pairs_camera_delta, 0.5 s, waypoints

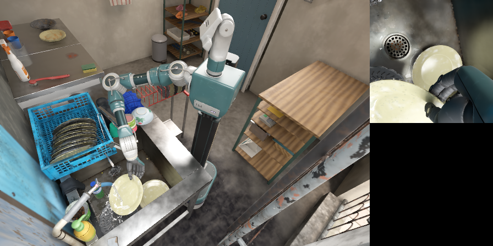R -286 293 1019, -17 99 0, 28 5 96, 0, tips 17 53 120, 21 69 125, 4 67 125, -13 63 121, -28 67 109. Base. Camera 1251, 9 -66 -75

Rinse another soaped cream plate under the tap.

position x=-5 y=-8 z=-50 rotation rx=-3.9 ry=+15.4 rz=+4.7 thumb thumb_x=+2 thumb_y=+15 thumb_z=-10 index index_x=+0 index_y=-12 index_z=-3 middle middle_x=+0 middle_y=-7 middle_z=-2 ring ring_x=+0 ring_y=+0 ring_z=+0 little little_x=+0 little_y=+0 little_z=+0 | base forward=+0 left=+0 turn_left=+0.0
